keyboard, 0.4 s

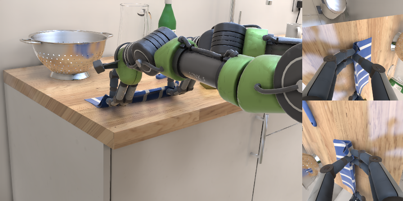R 70 299 1004, -31 84 44, 49 54 -68, 0, tips 0 -7 145, 12 4 147, -12 4 146. L -76 299 902, -31 84 45, -33 -54 78, 0, tips 0 8 145, 12 -3 147, -12 -4 147. Camera 332, 1 32 95, 100 -4 0

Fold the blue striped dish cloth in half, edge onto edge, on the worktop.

R> d3 r2 s4 z23 thumb 0 -43 18 index 0 40 12 middle 0 39 12 L> d2 r3 s4 z24 thumb 0 44 18 index 0 -41 13 middle 0 -41 14
